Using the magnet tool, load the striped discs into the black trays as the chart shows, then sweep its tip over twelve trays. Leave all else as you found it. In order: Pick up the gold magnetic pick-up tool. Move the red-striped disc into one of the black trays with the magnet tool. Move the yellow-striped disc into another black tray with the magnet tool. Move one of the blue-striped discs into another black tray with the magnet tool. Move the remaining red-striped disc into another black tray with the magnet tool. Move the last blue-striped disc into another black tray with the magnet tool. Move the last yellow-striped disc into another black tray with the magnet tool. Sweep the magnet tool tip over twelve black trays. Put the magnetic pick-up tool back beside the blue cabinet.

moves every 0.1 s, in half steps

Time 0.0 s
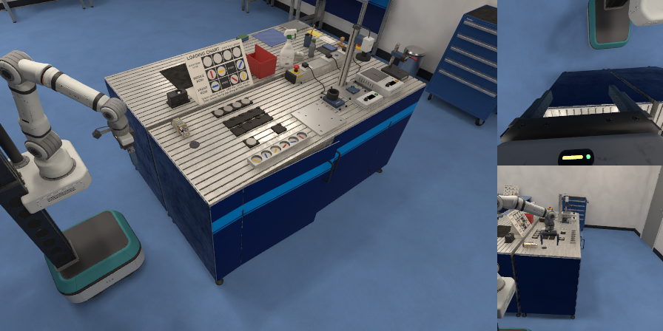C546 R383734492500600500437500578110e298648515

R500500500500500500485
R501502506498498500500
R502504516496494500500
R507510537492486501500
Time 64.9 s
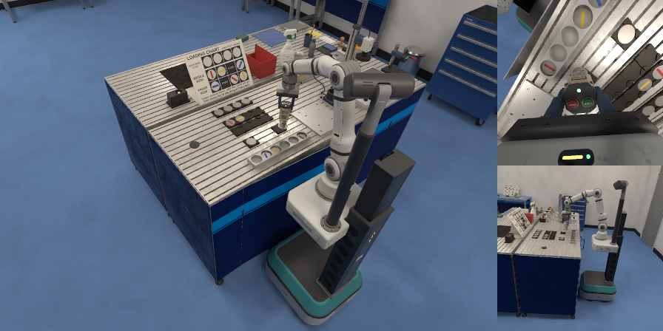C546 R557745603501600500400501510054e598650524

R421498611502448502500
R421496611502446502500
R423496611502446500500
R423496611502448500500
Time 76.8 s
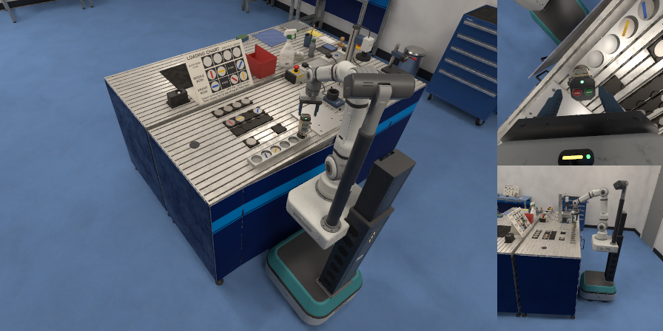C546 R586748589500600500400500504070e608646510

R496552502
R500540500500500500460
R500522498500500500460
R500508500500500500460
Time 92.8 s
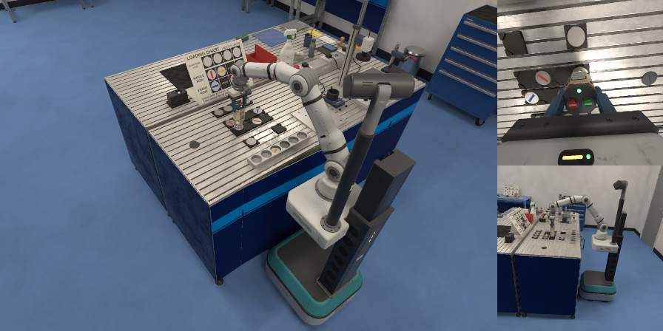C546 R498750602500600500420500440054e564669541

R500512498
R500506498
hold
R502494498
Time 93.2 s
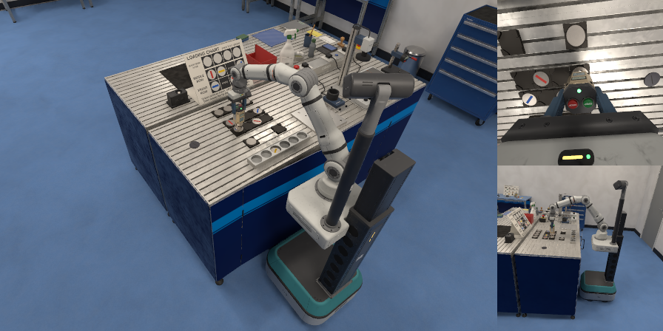C546 R498753601500600500420500439054e564669541

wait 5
R502490498
hold
hold
R502492498
hold
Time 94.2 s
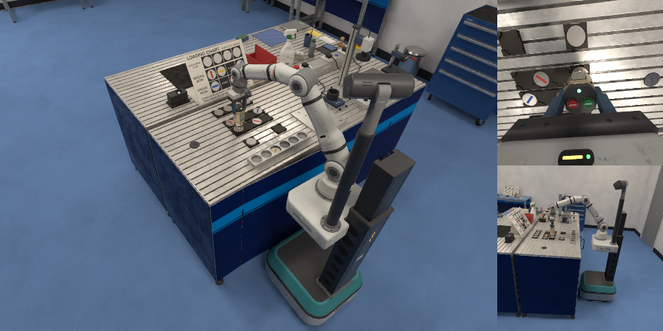C546 R498753601500600500421500439054e564669541

hold
R500498500
R498504504
R498508504
R500506500
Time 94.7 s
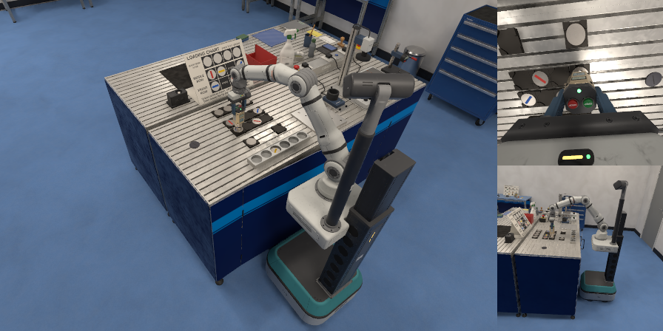C546 R497755602500600500421500439054e563670542

R502506498
R502504498
hold
hold
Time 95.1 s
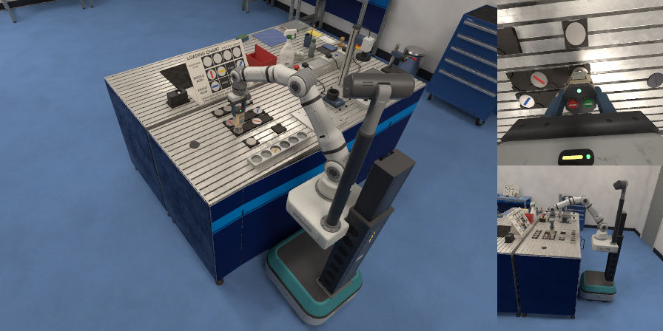C546 R497757602500600500421500439054e563670542

R502502498502500500516
hold
hold
R500502500
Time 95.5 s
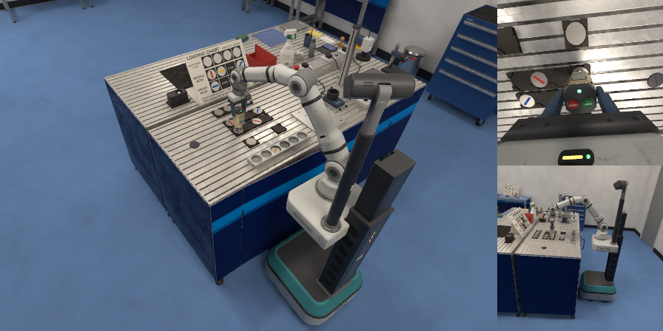C546 R497757602500600500421500439065e563670542

hold
hold
R500496500
R502472498
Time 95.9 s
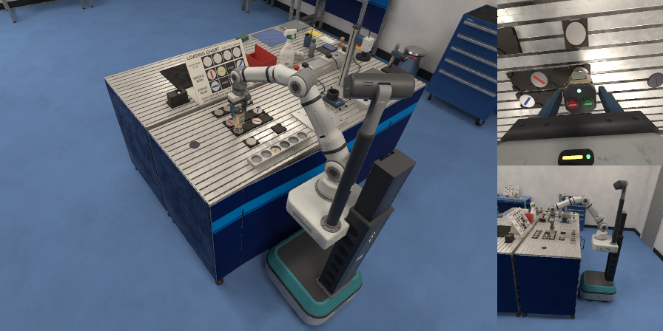C546 R497757602500600500421500439070e563670542

R500446496
R493438491
R481452484
R474478481
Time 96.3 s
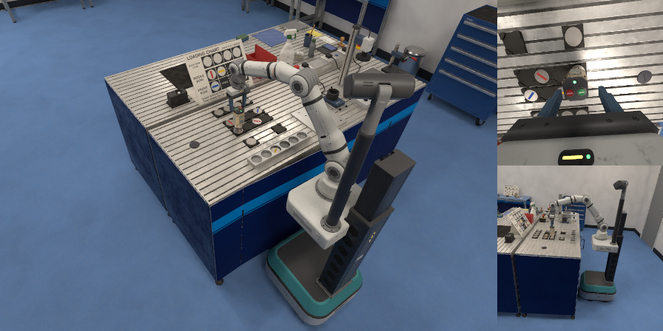C546 R495746600500600500421500439070e564668540

R474500479
R483516486
R494522495
R500516500
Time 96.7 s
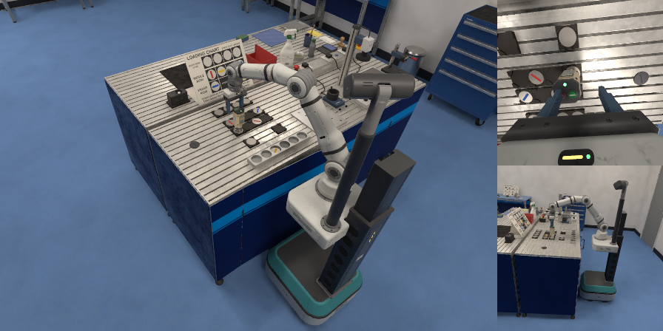C546 R492748597500600501421500439069e562669539

R502504502
R502490502
R508478505
R521480516
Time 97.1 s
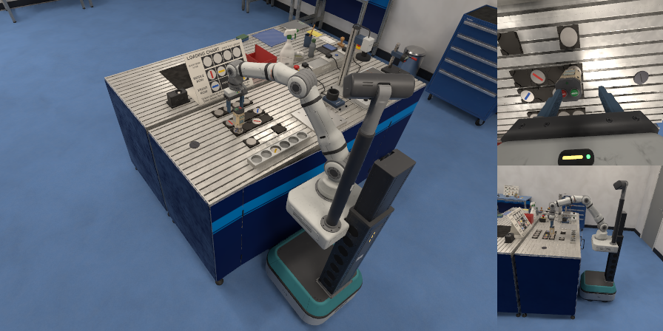C546 R493746598500600500421500439070e562669539

R532496523
R526526521
R513548511
R504552502
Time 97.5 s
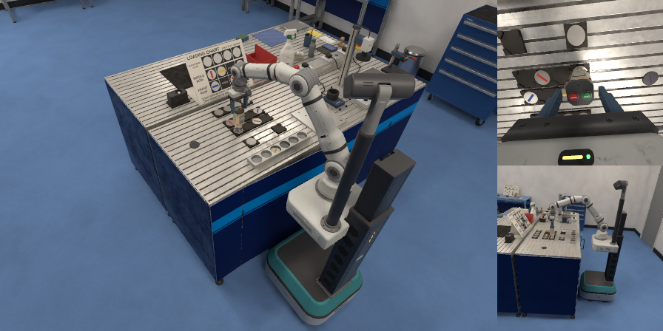C546 R498752602500600500421500439070e564669541

R500540500500500500460
R500522500500500500460
R500508500500500500460
R500500498500500500460
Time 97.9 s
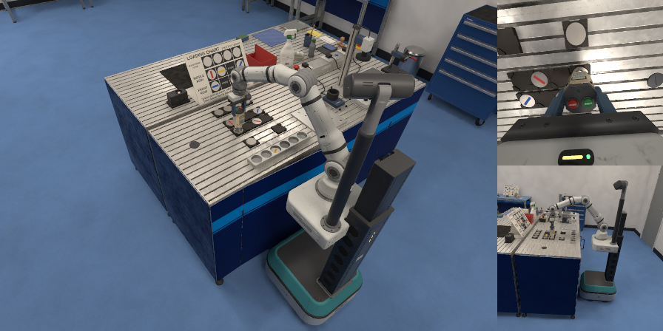C546 R498756602500600500421500439054e563670542

R502500498500500500490
R500500498500500500490
R500498498500500500490
R502490498
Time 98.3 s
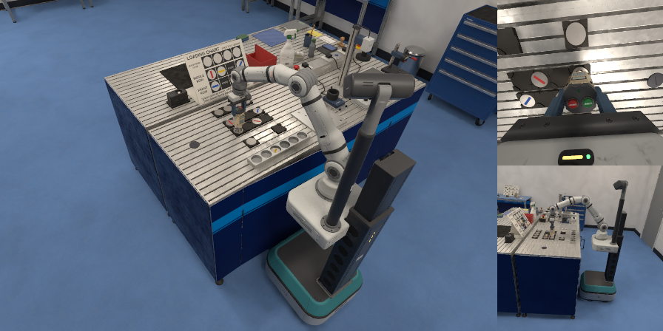C546 R498756602500600501421500439054e563670542

R509478495498502500500
R526458482498506500500
R545440468502510502500
R571440451502516502500
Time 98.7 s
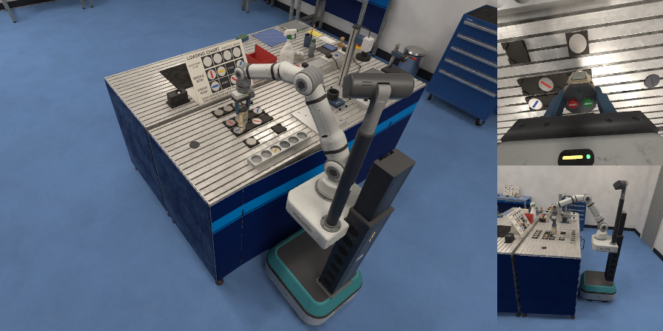C546 R502751598500600500418500442054e568665538

R590458438500520500500
R601478431500522500500
R603490429500522500500
R603492427500524500500
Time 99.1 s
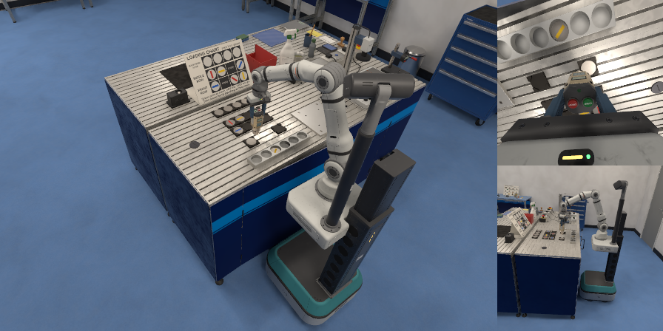C546 R524747583499600500410499457054e584653524

R601492429498524498500
R595492435498522498500
R584494444500518500500
R560494460500512500500
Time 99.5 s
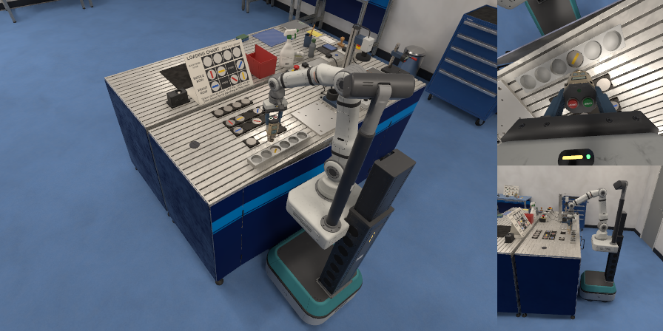C546 R543747570499600500404500471054e599647511

R537494473500508500500
R515494489
hold
R500492500
hold
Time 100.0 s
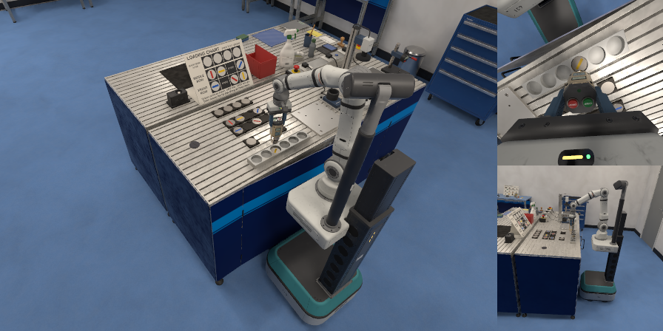C546 R546747567500600500404500473054e603646507

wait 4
R500494500
hold
hold
R500494500
hold
R500494498
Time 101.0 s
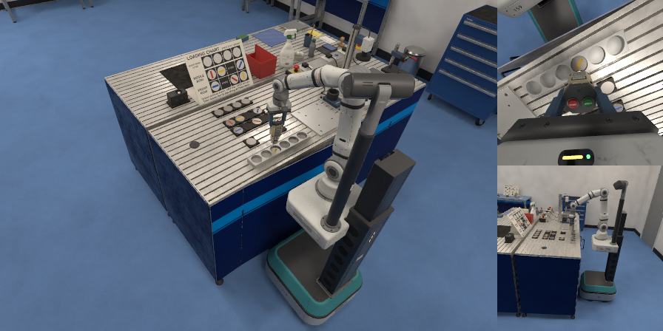C546 R545747568500600500404500473054e603646507

R505500488
R508506477
R511514469
R509518469
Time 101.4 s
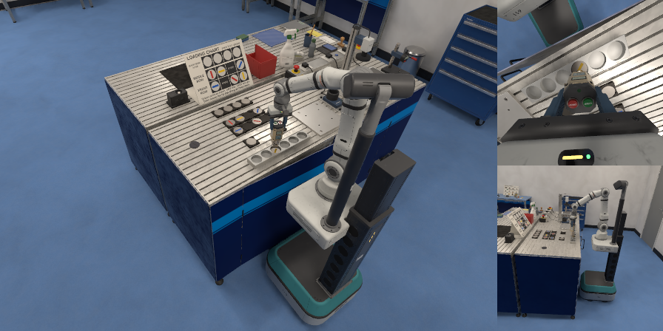C546 R547750563499600500404500473054e604646505

R508524475
R506524484
R503520494
R500520498500500500516
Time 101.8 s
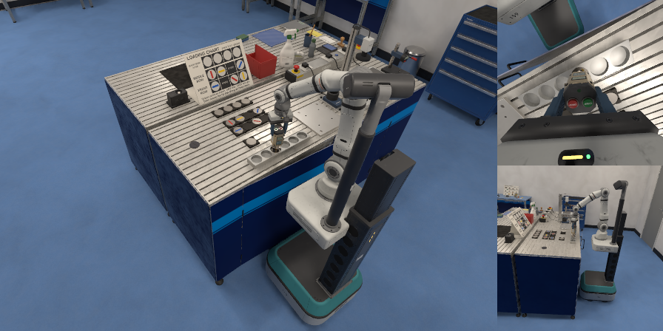C546 R548756560499600500404500473054e604646505

R500512500
hold
hold
R500496500
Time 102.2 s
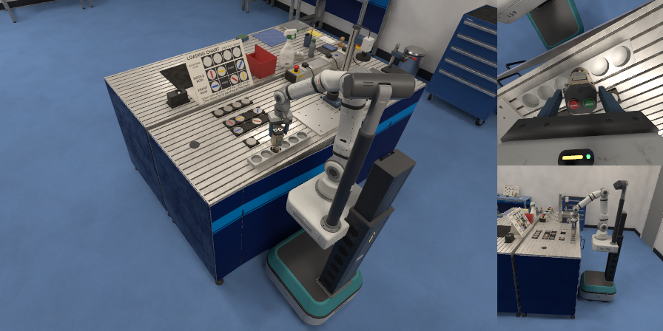C546 R548757560499600500404500473070e603646506

R500474500
R502450500
R514444503
R524454506
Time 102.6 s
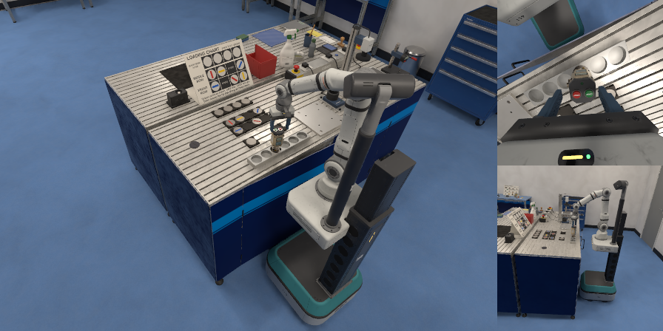C546 R549749560499600501404500473070e607646503

R531478509
R531500509
R520516506
R508522503
